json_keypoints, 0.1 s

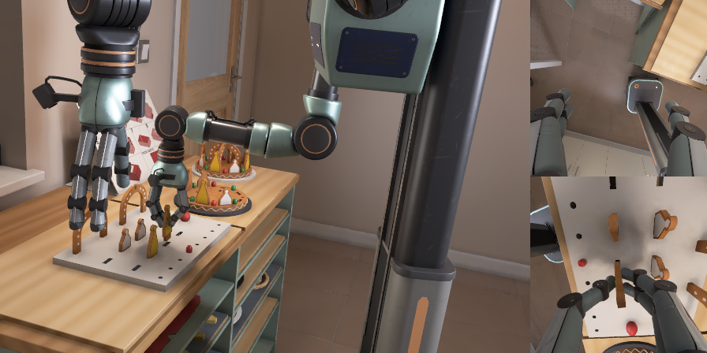R 406 -210 89, 0 0 -100, 96 -28 0, 3, tips 0 -10 145, 12 10 147, -12 10 146. L 387 345 343, 0 0 -100, 0 -100 0, 126, tips 0 75 145, 12 -74 147, -12 -74 147. Base. Camera 207 964 573, -2 -96 -29, -100 -1 10
{"right": {"points": [405.5, -209.3, 208.9, 394.8, -206.5, 88.9, 416.9, -213.0, 89.0], "thumb": [0.0, -10.2, 144.8], "index": [11.5, 9.5, 146.7], "middle": [-11.5, 10.4, 146.2]}, "left": {"points": [387.5, 345.2, 463.0, 387.2, 272.0, 343.1, 387.2, 418.1, 342.9], "thumb": [0.0, 75.1, 145.4], "index": [11.5, -74.1, 146.5], "middle": [-11.5, -74.1, 146.5]}, "base": [0.0, 0.0, 0.000]}

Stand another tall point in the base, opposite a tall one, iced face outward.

{"right": {"points": [407.6, -222.5, 249.3, 397.5, -219.4, 129.4, 417.0, -224.0, 129.3], "thumb": [0.0, 0.1, 139.9], "index": [11.5, 1.2, 143.2], "middle": [-11.5, 2.1, 142.9]}, "left": {"points": [387.3, 345.4, 463.0, 386.9, 272.3, 343.1, 386.9, 418.4, 342.9]}, "base": [-0.1, 0.1, 0.000]}
